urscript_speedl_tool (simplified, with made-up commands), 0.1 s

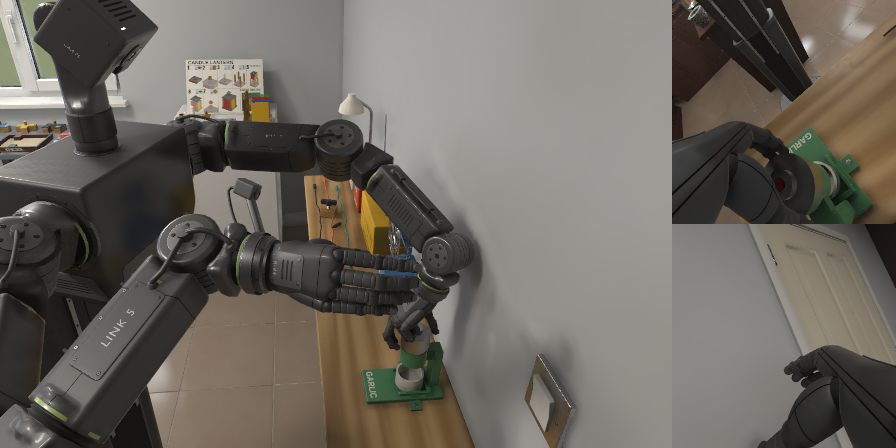R 54 291 421, 92 24 32, 39 -38 -84, 81, tips 13 -10 103, 18 89 104, 3 90 105, -11 90 102, -24 88 86. L 158 654 703, 31 95 4, 94 -31 12, 66, tips 13 1 105, 20 -78 105, 5 -77 105, -8 -35 48, -19 -35 43. Base. Camera 791, 1 50 87, 100 -1 0

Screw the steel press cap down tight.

right: speedl(in_tool([0.000, 0.000, 0.000, 0.00, 0.00, 0.00]), a=5)
right: rq_move(0)
right: set_thumb([0.000, 0.000, 0.000])
right: set_index([0.000, 0.000, 0.000])
right: set_middle([0.000, 0.000, 0.000])
right: set_ring([0.000, 0.000, 0.000])
right: set_little([0.000, 0.000, 0.000])
left: speedl(in_tool([-0.008, -0.004, 0.003, 0.02, 0.66, -2.04]), a=5)
left: rq_move(41)
left: set_thumb([0.000, 0.000, 0.000])
left: set_index([0.000, 0.000, 0.000])
left: set_middle([0.000, 0.000, 0.000])
left: set_ring([0.000, 0.003, 0.040])
left: set_little([-0.011, -0.010, -0.005])
set_base([0.000, 0.000, 0.00])
